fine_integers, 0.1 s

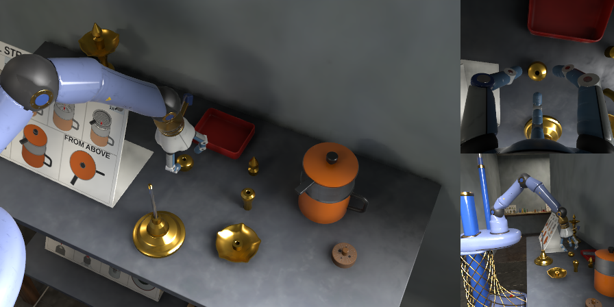R 573 -240 68, 25 3 -97, -39 -91 -13, 58, tips 0 -37 146, 32 18 147, -32 19 146. Base. Camera -218 -765 1296, 54 27 -79, 44 -90 -1
57301,-24019,6793,-29748,6278,-3689,5768,0,-3690,14648,3206,1816,14683,-3165,1871,14604,0,0,0

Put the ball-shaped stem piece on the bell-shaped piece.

57374,-24042,5469,-29751,6280,-3695,5797,0,-3661,14641,3209,1827,14621,-3190,1892,14611,6,-2,0
